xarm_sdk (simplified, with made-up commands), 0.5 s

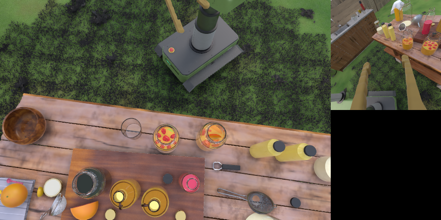R 502 310 351, -20 75 -63, 98 12 -17, 96. Camera 853 628 959, -16 -20 -97, -80 60 0
arm.set_servo_cartesian([501.6, 310.4, 351.4, -165.1, -49.5, 85.3])
arm.set_gripper_position(850)

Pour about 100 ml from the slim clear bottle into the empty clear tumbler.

arm.set_servo_cartesian([555.2, 374.7, 324.9, -166.4, -43.3, 79.8])
arm.set_gripper_position(779)
